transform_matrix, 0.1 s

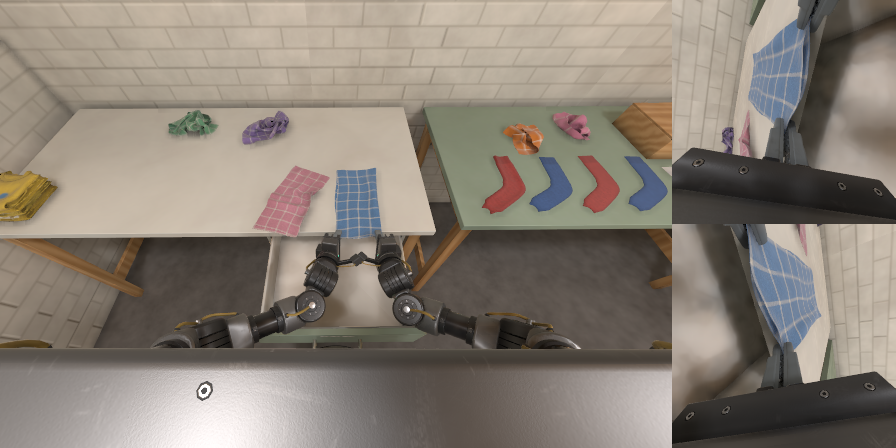R 541 -139 809, 91 9 -40, 41 0 91, 2. L 540 -7 808, 89 -23 -39, -41 0 -91, 4. Base. Head 0 57. Camera 119 0 1528, 54 0 -84, 0 -100 0
right matrix: -0.079 0.405 0.911 0.541 0.996 -0.002 0.087 -0.139 0.037 0.914 -0.403 0.809; gripper: 0.002
left matrix: -0.205 -0.406 0.891 0.540 -0.974 -0.004 -0.226 -0.007 0.095 -0.914 -0.394 0.808; gripper: 0.004
base: 0.000 0.000 0.000
head: 0.002 0.999

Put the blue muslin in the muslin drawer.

right matrix: -0.080 0.413 0.907 0.538 0.996 0.000 0.087 -0.139 0.036 0.911 -0.411 0.807; gripper: 0.000
left matrix: -0.204 -0.406 0.891 0.539 -0.974 -0.004 -0.225 -0.007 0.095 -0.914 -0.395 0.808; gripper: 0.000
